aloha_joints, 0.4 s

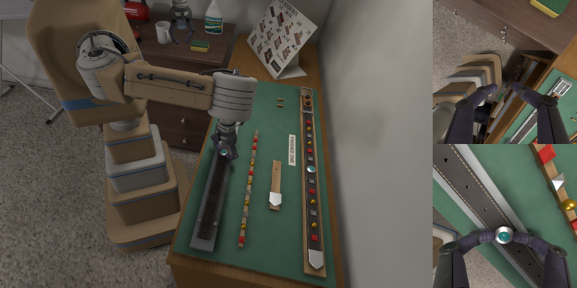R joints 98 39 -125 113 -60 -7 -132, 336 -286 30, 0 0 -100, 39 -92 0, 26, tips 0 -23 130, 0 20 130. L joints 128 35 -114 130 -69 22 3, 308 236 213, 0 0 -100, 100 1 0, 25, tips 0 21 146, 0 -20 147. Torso joints 513. Base. Camera 102 -813 757, 23 61 -76, 95 -31 4
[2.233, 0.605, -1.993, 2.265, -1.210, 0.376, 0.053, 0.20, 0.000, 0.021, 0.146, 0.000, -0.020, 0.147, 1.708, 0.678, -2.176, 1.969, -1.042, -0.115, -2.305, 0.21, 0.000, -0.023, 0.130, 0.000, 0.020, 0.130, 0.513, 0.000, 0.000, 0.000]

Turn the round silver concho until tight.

[2.235, 0.604, -1.997, 2.264, -1.207, 0.375, 0.053, 0.20, 0.000, 0.021, 0.146, 0.000, -0.020, 0.147, 1.649, 0.707, -2.084, 1.960, -1.109, -0.134, -1.439, 0.09, 0.000, -0.016, 0.127, 0.000, 0.008, 0.125, 0.513, 0.000, 0.000, 0.000]
